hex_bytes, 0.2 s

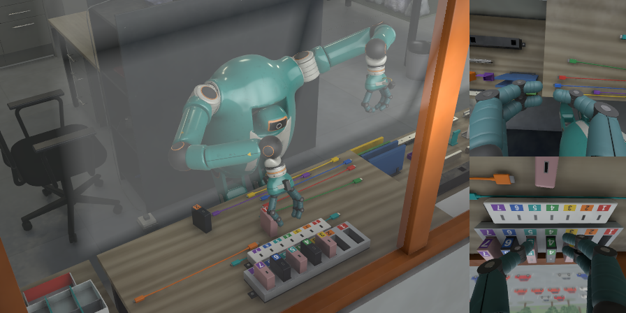R 125 1103 1303, 22 93 -28, 81 -1 58, 46, tips 0 -32 145, 12 31 147, -12 31 147. L 481 987 1750, 8 99 -13, -84 0 -54, 14, tips 0 16 130, 12 -15 131, -12 -15 131. Base. Camera 1233, -2 55 83, 100 4 0

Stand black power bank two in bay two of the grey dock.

9E36BD7587ED86B7B7A30800800800800800800800800800800800800800800800E2E800800800800800800800800800800800800
